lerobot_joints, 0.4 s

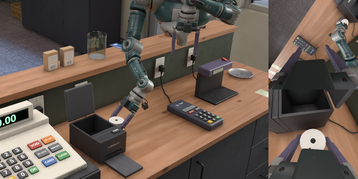R joints 32 13 -48 47 -8 -69 102, 417 -298 48, 32 -56 -76, -87 -49 0, 80. L joints 92 -1 -69 72 85 -111 72, 348 -17 386, 0 0 -100, 0 -100 0, 80. Torso joints 801. Camera 2033 -238 990, -91 1 -42, -1 100 5
{"right_j1.pos": 32.5, "right_j2.pos": 13.5, "right_j3.pos": -48.2, "right_j4.pos": 47.5, "right_j5.pos": -8.0, "right_j6.pos": -69.0, "right_j7.pos": 101.7, "right_grip.pos": 100, "left_j1.pos": 91.7, "left_j2.pos": -0.8, "left_j3.pos": -68.6, "left_j4.pos": 71.5, "left_j5.pos": 84.6, "left_j6.pos": -110.8, "left_j7.pos": 71.7, "left_grip.pos": 100, "t1.pos": 800.9}

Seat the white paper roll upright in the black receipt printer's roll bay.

{"right_j1.pos": 32.5, "right_j2.pos": 13.5, "right_j3.pos": -48.2, "right_j4.pos": 47.5, "right_j5.pos": -8.0, "right_j6.pos": -69.0, "right_j7.pos": 101.7, "right_grip.pos": 66, "left_j1.pos": 91.7, "left_j2.pos": -0.8, "left_j3.pos": -68.6, "left_j4.pos": 71.5, "left_j5.pos": 84.6, "left_j6.pos": -110.8, "left_j7.pos": 71.8, "left_grip.pos": 100, "t1.pos": 800.9}
